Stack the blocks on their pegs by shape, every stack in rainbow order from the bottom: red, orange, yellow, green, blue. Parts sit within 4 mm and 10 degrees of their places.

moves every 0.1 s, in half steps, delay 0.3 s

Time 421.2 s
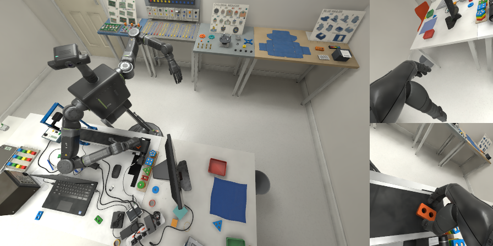C562 R393759343500600500563500577043t515518624i523576625m506576625r490541559l478540554e307718297 L469714472501600500452501588096t515512623i521394624m504394625r487393622l472396602e395663537

R502414462502536501500r500500502
R501418464499536502500r500500502l500500502
R501422464499536502500r500500502l500500502
R501422464500536500500r500500502
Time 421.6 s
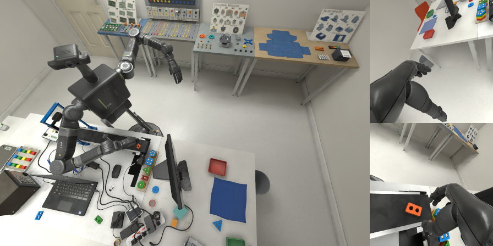C562 R392740335500600501580499561044t515517624i523576625m506577625r490540563l478540557e304709293 L469714472501600500452501588096t515512623i521394624m504394625r487393622l472396602e395663537

R502420462500536500500
R502418462500536500500l501499501
R502418462502532501500
R502422462502526501500
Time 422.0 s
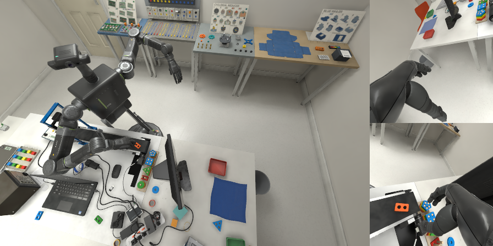C562 R392724329500600500592500540044t515517624i523577625m506577625r490540566l478540559e303701290 L469714472501600500452501588096t515512623i521394624m504394625r487393622l472396602e395663537

R501438468500520500500
R500456477499512502500
R501476487499506502500
hold
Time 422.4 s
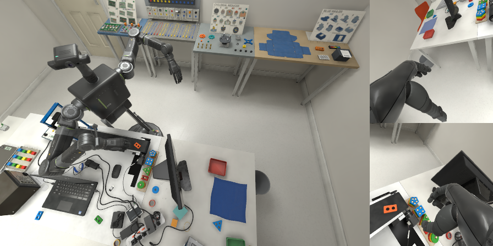C562 R392706321500600500599499517044t515517624i523577625m506577625r490540566l479539560e306695288 L469714472501600500452501588096t515512623i521394624m504394625r487393622l472396602e395663537

hold
hold
B497503499
B490513498
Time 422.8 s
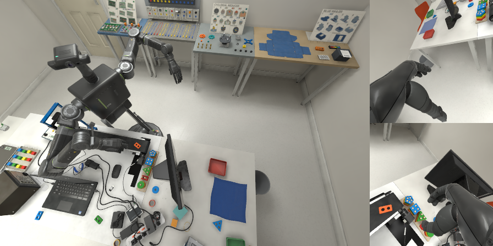C562 R392703319500600500599500514044t515517624i523577625m506577625r490540566l479539560e307694287 L469714472501600500452501588096t515512623i521394624m504394625r487393622l472396602e395663537

B480525496
B472535494
B468540493
B469539494
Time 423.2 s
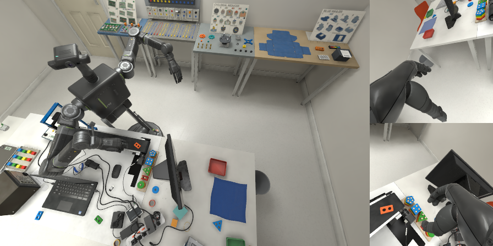C562 R392704324500600501599500514044t515517624i523577625m506577625r490540566l479539560e306694294 L469714476501600501453500588096t515512623i521394624m504394625r487393622l472396602e396663543

B475531495
B484519497
hold
hold
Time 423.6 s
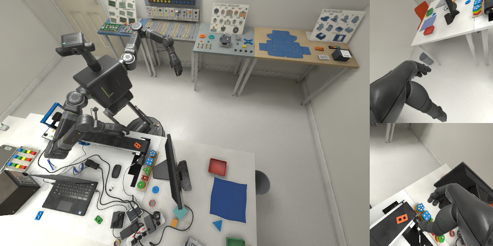C562 R389703348500600499599500512044t515517624i523577625m506577625r490540566l479539560e303694315 L470714499501600499454501589096t515512623i521394624m504394625r487393622l472396602e398663563

hold
hold
hold
hold
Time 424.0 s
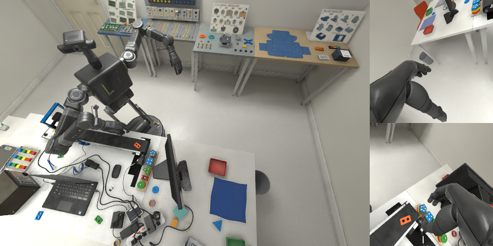C562 R389704346500600501599500512044t515517624i523577625m506577625r490540566l479539560e302694318 L470714497500600500455500589096t515512623i521394624m504394625r487393622l472396602e398663564

hold
hold
hold
R503524493500506500500t500495500i500505500m500504500
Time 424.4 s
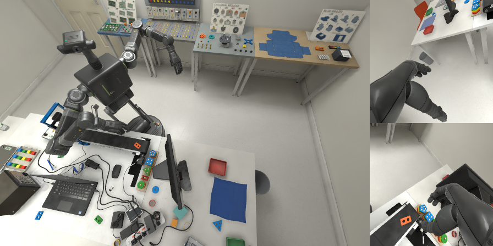C562 R389703348500600500599500512044t515517624i523577625m506577625r490540566l479539560e303694318 L470714499501600499455501589096t515512623i521394624m504394625r487393622l472396602e398663565

R507550494500514500500t500490500i500510500m500510500
R507570492500526500500
R507580492500534500500t500494500
R507580492500536500500
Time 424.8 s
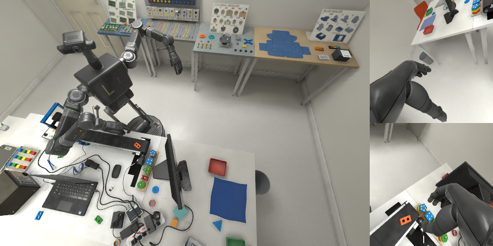C562 R389709347500600500600500507054t515513624i523582625m506581625r490540566l479539560e301695318 L470714498501600500455501589096t515512623i521394624m504394625r487393622l472396602e398663565

R507574492500536500500
R505570491501536498500
R505570493500536500500
R504572495500536500500
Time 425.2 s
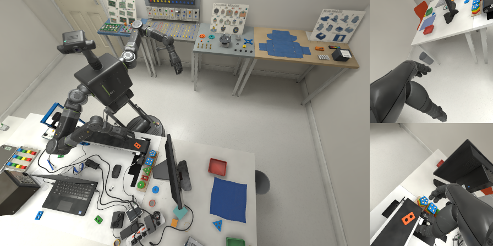C562 R391725346500600500598501481065t515507624i523586625m506587625r490540566l479539560e298701321 L470714498501600500455501589096t515512623i521394624m504394625r487393622l472396602e398663565

R506576496500536500500
R505576493498532499500
R505574493497530501500
R504562495499522502500
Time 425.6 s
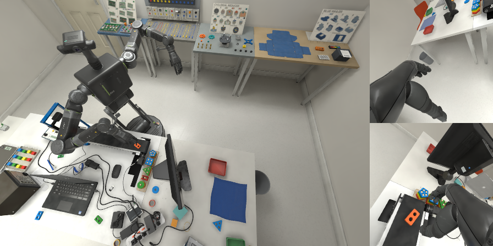C562 R392741345500600501590500455065t515507624i523586625m506587625r490540566l479539560e299709324 L470714498501600500455501589096t515512623i521394624m504394625r487393622l472396602e398663565

R503546497500514500500
R501526496
R501508498500502500500
R501500496
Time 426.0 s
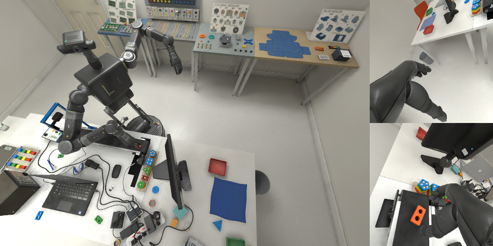C562 R393754344500600500581500441065t515507624i523586625m506587625r490540566l479539560e300717328 L470714498501600500455501589096t515512623i521394624m504394625r487393622l472396602e398663565

hold
R501502496
R501514498
R502528501
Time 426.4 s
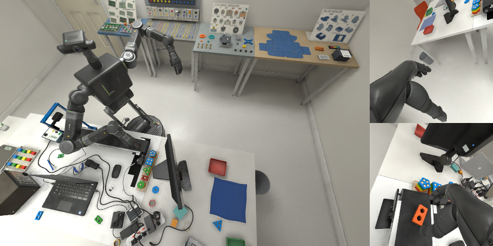C562 R393755344500600500580500440065t515507624i523586625m506587625r490540566l479539560e300718328 L470714498501600500455501589096t515512623i521394624m504394625r487393622l472396602e398663565

R502538501
R500540500
R501532498
R501522498
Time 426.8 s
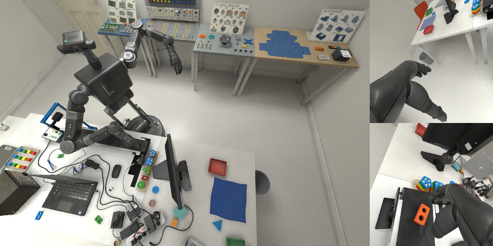C562 R393761344500600500580500440065t515507624i523586625m506587625r490540566l479539560e300720329 L470714498501600500455501589096t515512623i521394624m504394625r487393622l472396602e398663565

R501514498
R501508498
R501504498
hold
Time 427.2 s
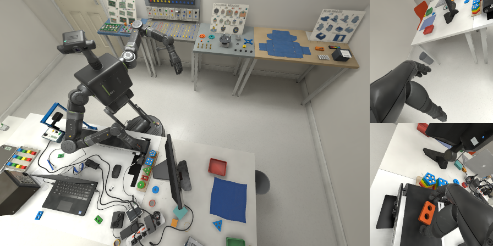C562 R393766344500600500580500440065t515507624i523586625m506587625r490540566l479539560e299722331 L470714498501600500455501589096t515512623i521394624m504394625r487393622l472396602e398663565

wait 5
Rt500507500i500494500m500494500
Rt500512500i500489500m500489500
Rt500512500i500488500m500488500
Rt500505500i500498500
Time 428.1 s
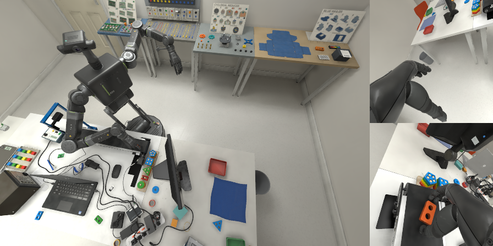C562 R393766344500600500580500440062t515508624i523585625m506586625r490540566l479539560e299722331 L470714498501600500455501589096t515512623i521394624m504394625r487393622l472396602e398663564

Rt501504500i500499500m500501500r500500499l500500499
Rt501511498i499497499m500499499r500500497l500500497
Rt501515498i499493499m500496499l501500497
R501502498500502500500m500495499r500500497
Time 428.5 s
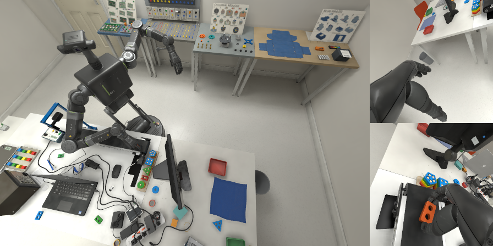C562 R393766344500600500580500440050t515514625i524579626m506579625r490540565l479539559e299722331 L470714498501600500455501589096t515512623i521394624m504394625r487393622l472396602e398663564

Rt501515498i499489499m500491499r500500497l501501497
hold
Rr500500497l500500498
Rm500492498r500500497l500500498
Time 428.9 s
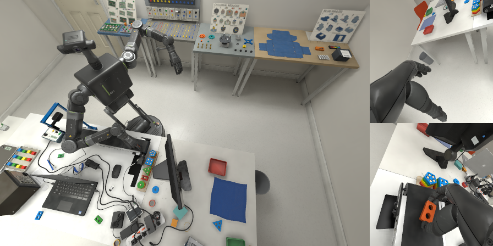C562 R393766344500600500580500440048t515516624i523579625m506579625r490540562l479539556e299722331 L470714498501600500455501589096t515512623i521394624m504394625r487393622l472396602e398663564

R499500497
R499488497
R500474494t502516498r500501498l500501499
R509466471500496500500e505474482
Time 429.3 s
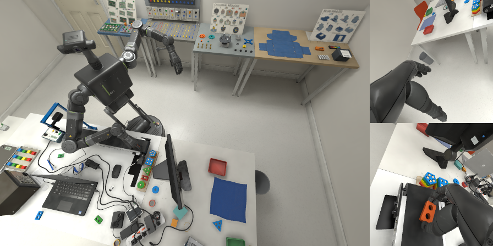C562 R393766344500600500580500440047t515516624i523578625m506578625r490540559l479540553e299722331 L470714498501600500455501589096t515512623i521394624m504394625r487393622l472396602e398663564

R519466445500492500500
R526476420500488500500t501517497i500491499r499501499l500501499
R529486408500484500500
R529494402500482500500
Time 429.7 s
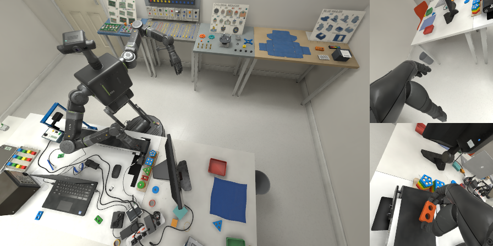C562 R395760339500600500581500442048t515515625i523578625m506578625r490541557l479541552e299717328 L470714499501600499455501589096t515512623i521394624m504394625r487393622l472396602e398663565

R528502399500480500500r500502499
R529508402500480500500
R529512402501478498500
R529520402501478498500
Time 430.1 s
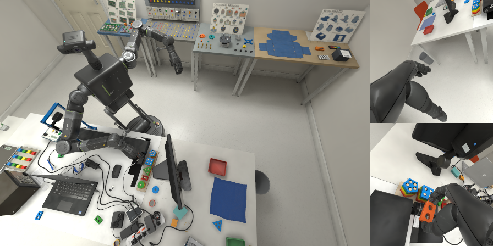C562 R401759319499600500588501453047t515516624i524578626m507578625r490542556l478541551e301712324 L470714498501600500455501589096t515512623i521394624m504394625r487393622l472396602e398663565

R527524406500482500500
R526528414498484499500
R522528425498486499500
R516526440498490499500
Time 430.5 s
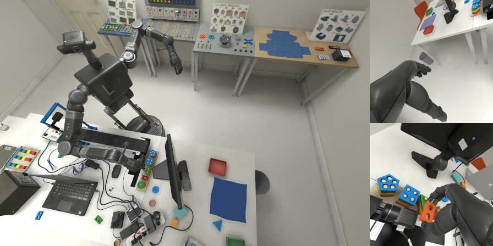C562 R407763298499600501594501467047t515516624i524578626m507578625r490543556l478541551e308711323 L470714498501600500455501589096t515512623i521394624m504394625r487393622l472396602e398663565

R514520458
R506510479498498499500
hold
hold
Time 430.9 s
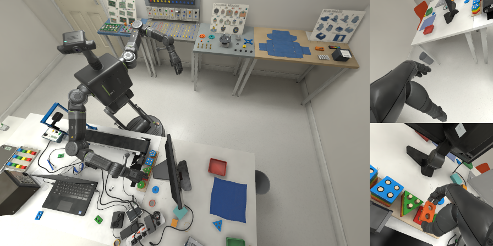C562 R411768285499600500597501474047t515516624i524578626m507578625r490543556l478541551e318713323 L470714498501600500455501589096t515512623i521394624m504394625r487393622l472396602e398663565

hold
hold
hold
R501502498
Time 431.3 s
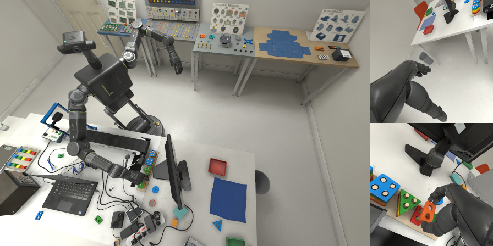C562 R411768284500600500597500475047t515516624i524578626m507578625r490543556l478541551e318713323 L470714498501600500455501589096t515512623i521394624m504394625r487393622l472396602e398663565

R503504497502498501500
R503506499
R503506499
R501510498
R501510498
R500510500
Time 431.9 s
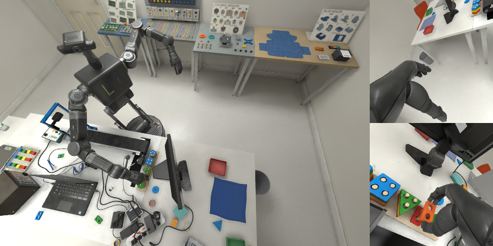C562 R411769284499600500597501476047t515516624i524578626m507578625r490543556l478541551e319714323 L470714498500600500455501589096t515512623i521394624m504394625r487393622l472396602e398663565

R500510500
R498510499
R498510499
R501512498
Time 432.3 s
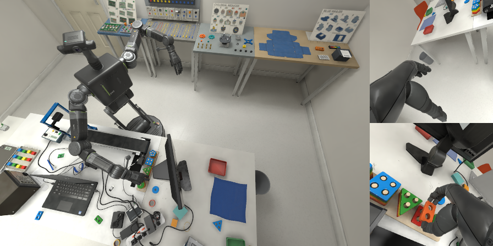C562 R412771284499600500597501476047t515516624i524578626m507578625r490543556l478541551e320714324 L470714498501600500455501589096t515512623i521394624m504394625r487393622l472396602e398663565

R501512498
R500510500
R500510500
R500510500
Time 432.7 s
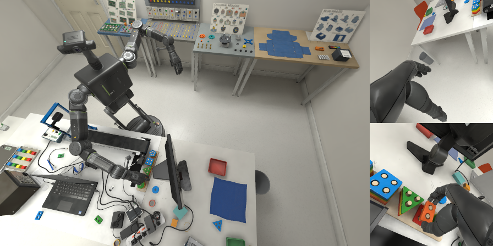C562 R411774284499600500597501476047t515516624i524578626m507578625r490543556l478541551e321715324 L470714498501600500455501589096t515512623i521394624m504394625r487393622l472396602e398663565

R501510498
R501510498
R500510500
R500510500
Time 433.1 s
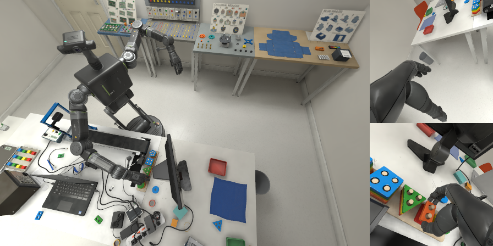C562 R411776284499600500597501476047t515516624i524578626m507578625r490543556l478541551e321716325 L470714498501600500455501589096t515512623i521394624m504394625r487393622l472396602e398663565

R499510497
R501510498
R500510500
R500508500
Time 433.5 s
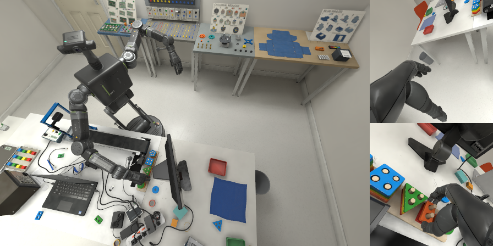C562 R411779284499600500597501476047t515516624i524578626m507578625r490543556l478541551e322717325 L470714498501600500455501589096t515512623i521394624m504394625r487393622l472396602e398663565

hold
hold
hold
hold
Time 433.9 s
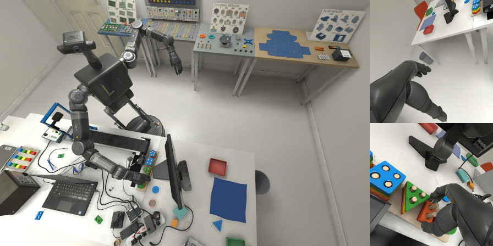C562 R411780284499600500597501476047t515516624i524578626m507578625r490543556l478541551e322718326 L470714498501600500455501589096t515512623i521394624m504394625r487393622l472396602e398663565

Rt501509499i499495499m500497499
Rt500501500i500500501m500499500
Rt500499500i500501500m500501500
Rt500499500i500501500m500502500
Rt500498500i500502500m500502500
R501496498t500498500i500503500m500503500
R501486498501500498500t500497500m500502500
R501468498t500498500m500501500r500499502l501498502
R499444497t500499500r500498506l501498506e484472485
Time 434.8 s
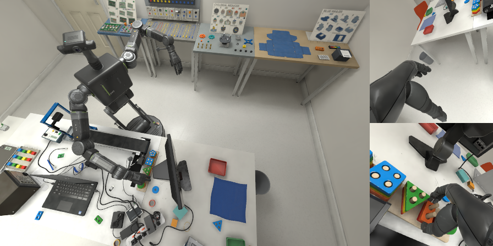C562 R411780284499600500597501476053t515513625i524580626m507581625r490543556l478541551e322718326 L470714498500600500455501589096t515512623i521394624m504394625r487393622l472396602e398663565

R498420495500502500500r500498504
R490406486500508500500r500497504
R485404477500514500500r500498504l500500502
R482400469500518500500t500501500l500500502
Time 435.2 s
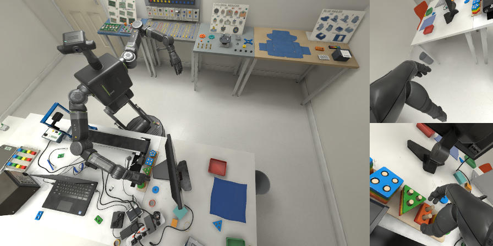C562 R411769284500600500597500475057t515511625i524582626m507582625r490541561l479539556e319713323 L470714498501600500455501589096t515512623i521394624m504394625r487393622l472396602e398663565

R482400469502522501500
R482400469502524501500r500501501l500500502
R483402472500526500500r500501501
R482400469499528502500r500501501
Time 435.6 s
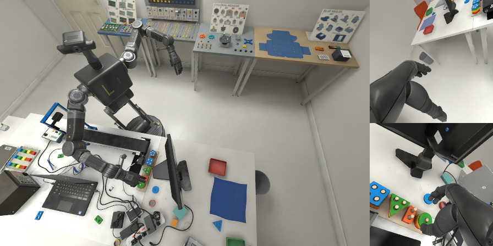C562 R408750279500600500594500465056t515511625i524582626m507582625r490539564l479539558e315705320 L470714498500600500455501589096t515512623i521394624m504394625r487393622l472396602e398663565

R482400469499528502500r500500501
R483402472500528500500
R483402472500530500500e511456489
R482400469502530501500
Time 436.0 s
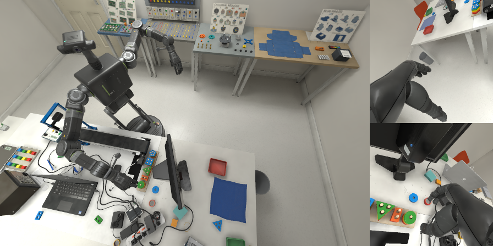C562 R404729273500600500585500447056t515511625i524582626m507582625r490540565l478539560e315697317 L470714498501600500455501589096t515512623i521394624m504394625r487393622l472396602e398663565

R482402469502526501500
R482404469500524500500
R483404472499524502500
R483410472499520502500
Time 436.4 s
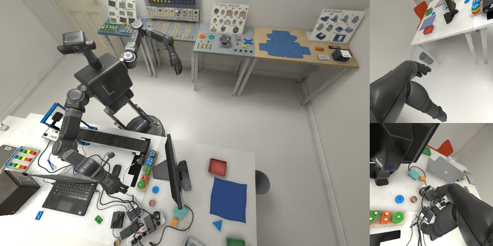C562 R400708267500600501571500430056t515511625i524582626m507582625r490540566l478539560e318688315 L470714498501600500455501589096t515512623i521394624m504394625r487393622l472396602e398663564

R486420475500514500500
R488436481500510500500
R492456486499506502500
R495478492499504502500
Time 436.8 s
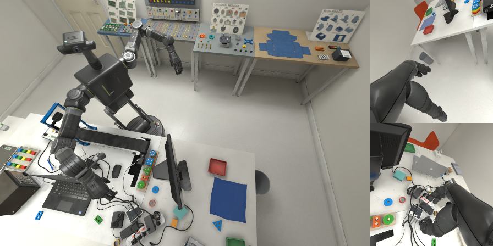C562 R396688261500600501559501419056t515511625i524582626m507582625r490540566l478539560e324678315 L470714498501600500455501589096t515512623i521394624m504394625r487393622l472396602e398663564

R500492496
hold
hold
R500500500
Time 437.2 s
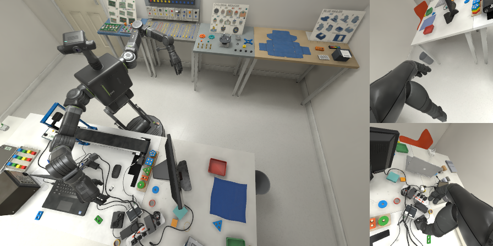C562 R394680258500600501555501417056t515511625i524582626m507582625r490540566l478539560e327674315 L470714498501600500455501589096t515512623i521394624m504394625r487393622l472396602e398663564

B502503500
B505508500
B509513500
B513519500
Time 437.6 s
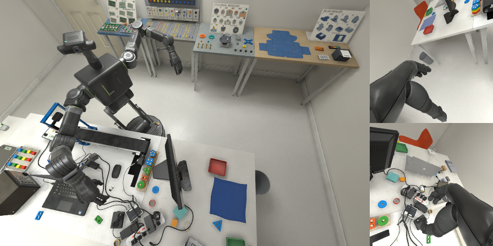C562 R394680258500600501555501417056t515511625i524582626m507582625r490540566l478539560e328674315 L470714498501600500455501589096t515512623i521394624m504394625r487393622l472396602e398663565

B518525500
B521530501
B524534501
B527538500
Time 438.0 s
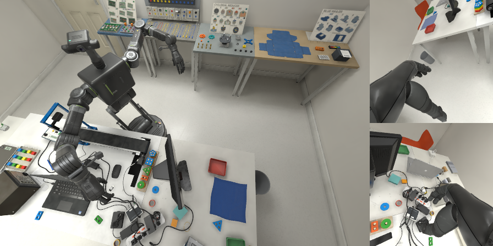C562 R403680261500600501555501417056t515511625i524582626m507582625r490540566l478539560e337674318 L479714501501600500455501589096t515512623i521394624m504394625r487393622l472396602e407663567

B530543500
B532546500
B535550501
B537552501
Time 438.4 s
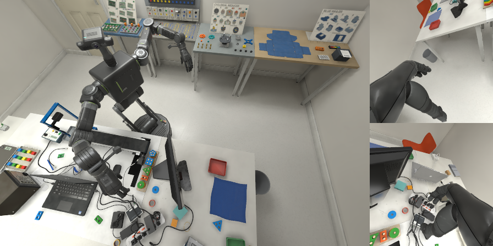C562 R422680267500600501555501417056t515511625i524582626m507582625r490540566l478539560e355674324 L498714507501600500454501589096t515512623i521394624m504394625r487393622l472396602e426663573

B538555501
B540558500
B541559500
B543560501
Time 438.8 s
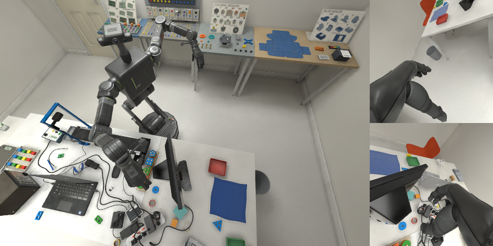C562 R449680275500600501556501417056t515511625i524582626m507582625r490540566l478539560e382674332 L524714515501600500454501589096t515512623i521394624m504394625r487393622l472396602e452663581

B543561501
B542560501
B542560500
B540557500
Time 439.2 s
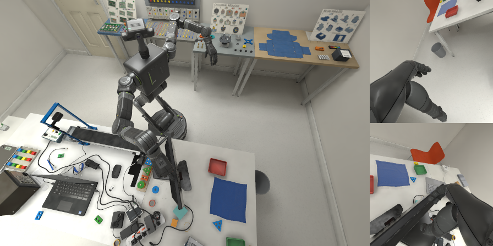C562 R480680285500600501556501417056t515511625i524582626m507582625r490540566l478539560e412674341 L554714525500600500454501589096t515512623i521394624m504394625r487393622l472396602e481663591

B540557500
B538554501
B536551501
B534549501
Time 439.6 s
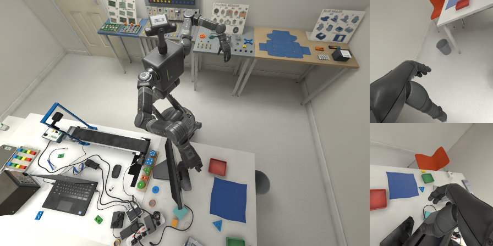C562 R510680294500600501556501417056t515511625i524582626m507582625r490540566l478539560e442674350 L584714534500600500454501589096t515512623i521394624m504394625r487393622l472396602e511663600

B532546500
B529542500
B526538500
B523533501
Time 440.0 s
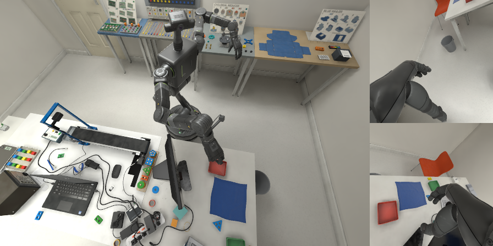C562 R535680302499600501556501417056t515511625i524582626m507582625r490540566l478539560e467674358 L608714542500600500454501589096t515512623i521394624m504394625r487393622l472396602e535663608

B519527501
B516522500
B512517500
B508511500
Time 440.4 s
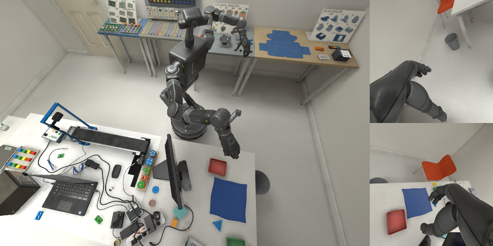C562 R554680308499600501556501417056t515511625i524582626m507582625r490540566l478539560e484674363 L627714548500600500454500589096t515512623i521394624m504394625r487393622l472396602e552663613

hold
B503500500
B507496500
B515491501
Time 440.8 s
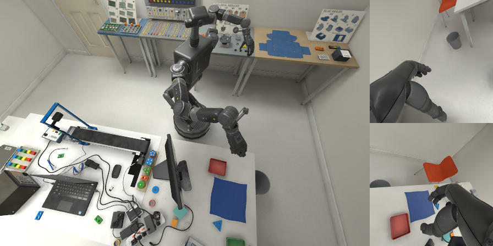C562 R559680309499600501556501417056t515511625i524582626m507582625r490540566l478539560e490674365 L632714550500600500454500589096t515512623i521394624m504394625r487393622l472396602e558663615

R505504493500500500500 B524486501
B532483501
B539479501
B544476502
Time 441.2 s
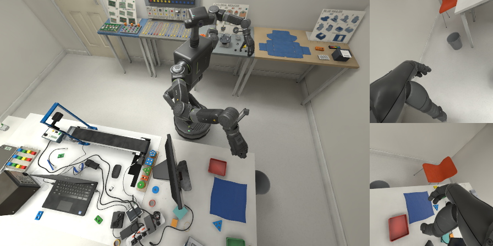C562 R560679304500600500556500417056t515511625i524582626m507582625r490540566l478539560e493674358 L633714545501600499453501588096t515512623i521394624m504394625r487393622l472396602e561663609

B549472502
B553470502
B557468502
B560467502
